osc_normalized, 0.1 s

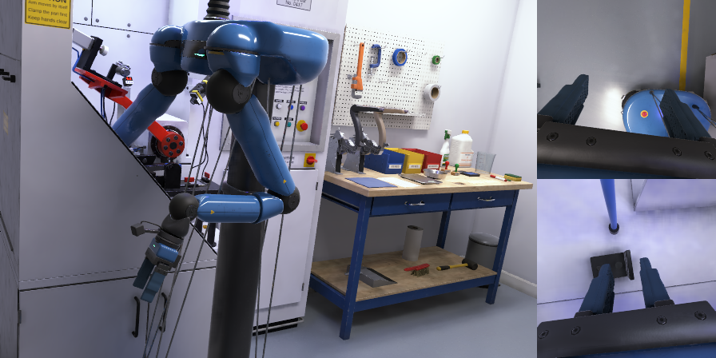R 268 -809 787, -12 -42 -90, -98 -9 18, 36. L 272 242 891, 42 6 -90, -12 -99 -12, 94. Base. Camera 657 1385 1457, -51 -83 -21, -86 50 11

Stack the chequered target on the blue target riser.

[-0.004, -0.019, -0.041, -0.062, -0.063, -0.001, 0.24, 0.000, 0.000, 0.000, 0.000, 0.000, 0.000, -1.00, 0.000, 0.000, 0.000]
